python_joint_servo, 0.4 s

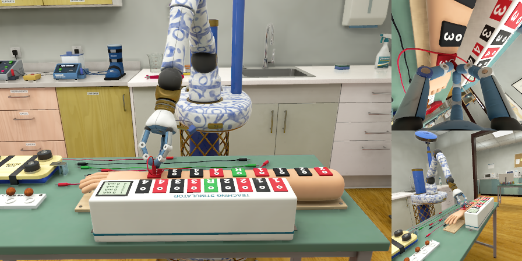R joints 11 34 -5 119 -17 -11 19, 590 -149 929, 58 -15 -80, 77 -22 60, 7, tips 0 -16 147, 8 4 143, -8 5 143. Torso joints 582. Base. Camera 1352 -22 1297, -94 -1 -34, -1 100 -2
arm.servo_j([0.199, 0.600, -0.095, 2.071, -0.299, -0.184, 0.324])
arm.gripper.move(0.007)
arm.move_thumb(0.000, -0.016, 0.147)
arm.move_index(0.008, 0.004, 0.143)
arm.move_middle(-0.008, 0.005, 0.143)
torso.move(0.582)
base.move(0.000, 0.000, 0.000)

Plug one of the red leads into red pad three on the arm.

arm.servo_j([0.351, 0.629, 0.090, 1.933, -0.367, 0.108, 0.337])
arm.gripper.move(0.000)
arm.move_index(-0.004, 0.000, 0.136)
arm.move_middle(0.004, 0.001, 0.137)
